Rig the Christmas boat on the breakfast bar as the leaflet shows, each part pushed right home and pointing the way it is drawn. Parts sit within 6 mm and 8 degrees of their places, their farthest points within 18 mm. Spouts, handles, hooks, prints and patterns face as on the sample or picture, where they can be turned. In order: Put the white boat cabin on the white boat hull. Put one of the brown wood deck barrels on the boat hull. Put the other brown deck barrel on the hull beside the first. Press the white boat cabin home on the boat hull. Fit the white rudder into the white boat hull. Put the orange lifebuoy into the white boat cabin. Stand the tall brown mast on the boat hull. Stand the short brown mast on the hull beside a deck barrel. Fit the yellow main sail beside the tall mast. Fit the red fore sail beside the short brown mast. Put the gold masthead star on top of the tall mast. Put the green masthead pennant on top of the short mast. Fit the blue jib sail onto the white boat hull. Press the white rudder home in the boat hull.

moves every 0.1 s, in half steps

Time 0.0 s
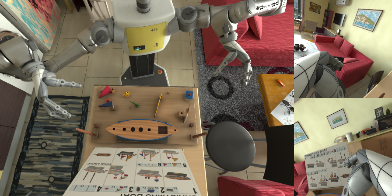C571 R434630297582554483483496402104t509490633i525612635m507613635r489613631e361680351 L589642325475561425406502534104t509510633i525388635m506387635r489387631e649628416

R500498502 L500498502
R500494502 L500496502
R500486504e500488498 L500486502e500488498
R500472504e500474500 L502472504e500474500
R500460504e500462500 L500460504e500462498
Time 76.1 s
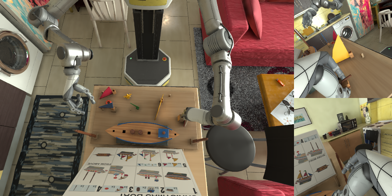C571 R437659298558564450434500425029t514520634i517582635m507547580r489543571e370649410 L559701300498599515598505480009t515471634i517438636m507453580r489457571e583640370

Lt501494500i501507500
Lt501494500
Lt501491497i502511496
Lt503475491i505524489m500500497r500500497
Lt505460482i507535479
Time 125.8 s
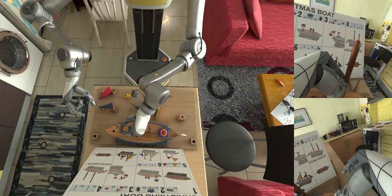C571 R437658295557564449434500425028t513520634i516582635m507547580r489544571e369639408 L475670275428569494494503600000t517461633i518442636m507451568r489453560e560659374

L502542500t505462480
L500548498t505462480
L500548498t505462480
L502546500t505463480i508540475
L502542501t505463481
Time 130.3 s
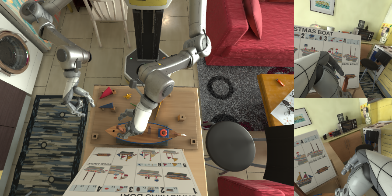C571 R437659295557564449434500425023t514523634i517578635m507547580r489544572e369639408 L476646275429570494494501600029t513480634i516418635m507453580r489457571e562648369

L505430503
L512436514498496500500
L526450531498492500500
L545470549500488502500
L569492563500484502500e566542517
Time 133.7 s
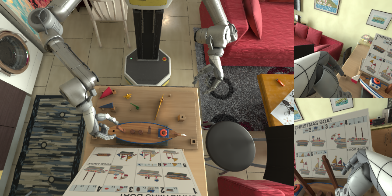C571 R467666275571570492486502401023t514523634i517578635m507547580r489544572e392629384 L563659322440564452437500578028t514480634i516418635m507453580r489457571e622683419

R503506503t501505500i500496500
R509512504500498500500
R515520502498498500500t501504500i500496500
R517528502t501503500i500496500
R517528502t500503500
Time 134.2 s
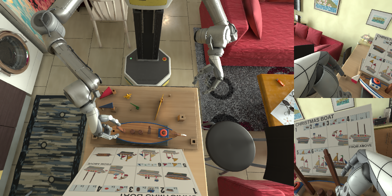C571 R470670275571570492487501401015t515529634i517573635m507547580r489544572e394632383 L563659322440564452437500578028t514480634i516418635m507453580r489457571e622683419

R515522502t501503500i500496500
R511516503t501503500i500496500
R505510503t501503500i500496500
R503504503t501503500i500496500
Rt500503500i500496500
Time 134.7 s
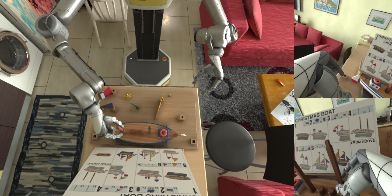C571 R472675274571570492487501401007t516534634i517568635m507547580r489544572e395635382 L563659322440564452438500578028t514480634i516418635m507453580r489457571e622683419

Rt500503500i500496500
Rt500503500i500496500
Rt500503500i500496500
Rt501503500i501496500
Rt500499500i501495500
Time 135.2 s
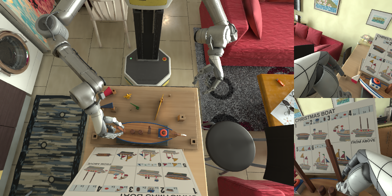C571 R472675275571570492487501401001t516537634i517562635m507547580r489544572e395635382 L563659322440564452438500578028t514480634i516418635m507453580r489457571e622683419

hold
Rt501515495i502486494m500500499r500500498
Rt503530488i505472486m500500497r500500497
Rt505540480i508464477m500500496r500500497
R499500504t505539480r500500497
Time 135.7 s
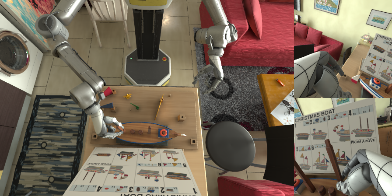C571 R472675275571570492487501401000t517539634i518558635m507547577r489544569e395635382 L563659322440564452438500578028t514480634i516418635m507453580r489457571e622683419

R499504502498500499500t505539480i508464477m500500497r500500497
R499508502t505539480m500500497r500500497
R499516504t505539480m500500497r500500497
R497522505498502500500t505538480m500500497r500501497
R497528503t505538480i508464478m500500497r500501497
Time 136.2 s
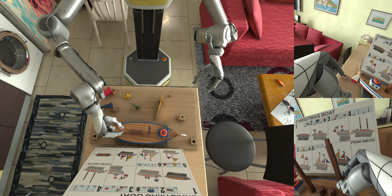C571 R472675275572569490487499401000t517540633i518559635m507547573r489544564e395637383 L564659323440564452438500578028t514480634i516418635m507453580r489457571e622683419

R497530503t505538480m500500497r500501497
R497532503500500502500t505538480m500500497r500501498
Rt505538480i508463477m500501497r500501499
Rt505537480r500502499
Rt505537480m500501499
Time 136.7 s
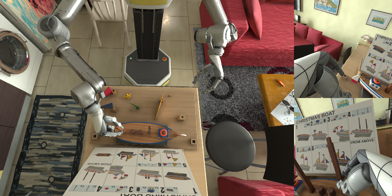C571 R472676275572569488487497401000t517540633i518559635m507548568r489547560e395638383 L564659323440564452438500578028t514480634i516418635m507453580r489457571e622683419

Rt505537480
Rt505537481
R498532500t505537481
Rt505537480
R499534502t505537480
R498536500t505537480
Rt505537481
Rt505537480
Rt505537480
Rt505537480
R499534502t503529487i505471485 Lt500501500i500499500
R499526502t501510497i502489496
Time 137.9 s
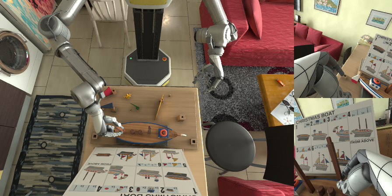C571 R472676275572569488487497401000t517540633i518560635m507548568r489547560e395639383 L564659323440564452438500578029t513481634i516418635m507453580r489457571e622683419

R499516504t500499500i499500500
R499506506i499500500 Lt500501500
R501494506t500499500i500500499 L498498500500498500500
R500490508i500500499 L492496508500496500500
R498490507t500498500i500502500 L481500515500492500500
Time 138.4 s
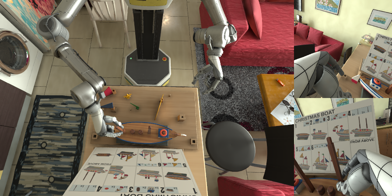C571 R472676275571570489486499401001t517538633i518563635m507548568r489547560e394638384 L563659322441564451436500577030t513481634i516417635m507453580r489457571e622684419

R493482506t499493500i499507500m500499503r500498503 L464518521500482500500e464522488
R485472508t499490501i499512500m500500505r500497507 L445542526500474500500e442540490
R476462510500502500500t498489501i499513500m500497505r500497507e484472504 L433560529500470500500
R469456516500504498500t498489500i499511500m500499506r500499506e476470510 L429572528500470500500
R461448534500506498500t499491500i500507500m499500507r500500504 L428578526500470500500
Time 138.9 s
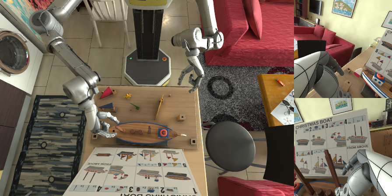C571 R466667277571569488484498401023t514523634i516579635m507546576r489544569e390633386 L548673328455564438419500559030t513481634i516417635m507453580r489457571e606694417

R454444555500508498500t499495500i500504500r500500503 L428582524500468500500
R449454576501510496500 L430584523500468500500e408546510
R448466591501510496500m500500501 L431582521500470498500e414536511
R450478599501510496500 L438580515500470498500e418530512
R453486602501510496500 L445574509500472500500e414528519
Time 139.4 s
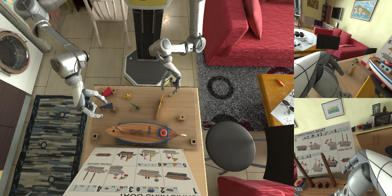C571 R452657298572567480474499403028t514520634i516582635m506547580r489544571e371630403 L531695332475564427406501533030t513482634i516417635m507453580r489457571e583706421

R453496604501510496500 L458562504500478502500e426522518
R453502604501510496500 L471548501500482500500e447512509
R453506594501508496500 L487532497500488500500
R456510581501508496500 L495518497
R469510557501506498500 L501508498500498502500
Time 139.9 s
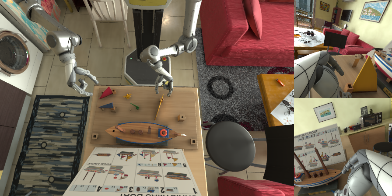C571 R440658320572565473466499406028t514520634i516582635m506547580r489544571e357629427 L525704332484563424402501522030t513482634i516417635m507453580r489457571e570709424

R480508536
R492504516500502500500
hold
hold
hold
hold
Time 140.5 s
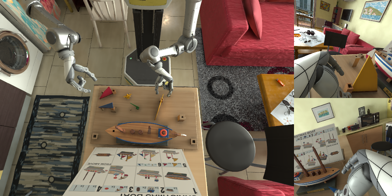C571 R437659325571564472464500407028t514520634i516582635m506547580r489544571e354629432 L525704332483564425402500522030t513482634i516417635m507453580r489457571e570709424

hold
hold
R504498501 L504498501
hold
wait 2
L503506497500502500500t501497500i500503500
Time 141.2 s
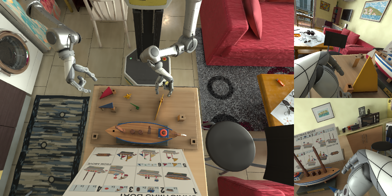C571 R438659324571564472464500407028t514520634i516582635m506547580r489544571e355629431 L526704331483564425402500522030t513482634i516417635m507453580r489457571e570709424

L504514493500504500500t501495500i500505500
L505522486500508500500
L504526483500508500500t501496500i500504500
L502526483t501497500i500504500
L499522486500502500500t501497500i500504500
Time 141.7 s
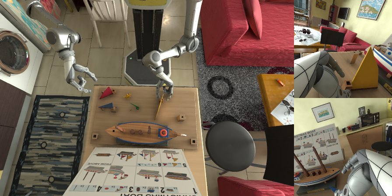C571 R438659324571564472464500407028t514520634i516582635m506547580r489544571e355629431 L526711327480564426404501526020t514475634i516424635m507453580r489457571e573709425

L498516490t501497500i500505500e502496491
L499510494t501496500i500504500
Li500505500
Lt501496500i500505500r500500501
Li500505500
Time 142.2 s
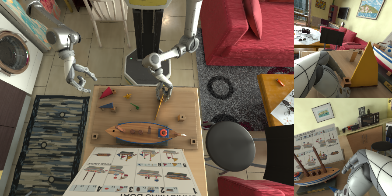C571 R438659325571564472464500407028t514520634i516582635m506547580r489544571e355629431 L525713326480564426404501527011t515470634i517432635m507453580r489457571e573709424

Lt500496500i500505500
Lt501497500i501505500
Lt501496500i501505500
Lt500494499i501507498r500499500
Lt502478493i504522491m500500497r500499498
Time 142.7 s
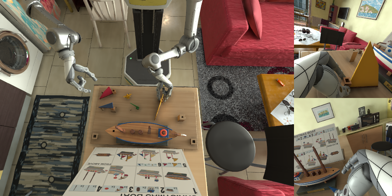C571 R438659325571564472464500407028t514520634i516582635m506547580r489544571e355629431 L525713326480564426404501526006t516467634i517437636m507453580r489457571e573709424

Lt504464484i507534482r500500497
Lt505460481i507536479m500500496r500500497
L502498501t505463483i506535481m500500497r500500497
L502494501t503471488i505528487m500500497r500500497
L502486501500498500500t503471488m500500497r500500497
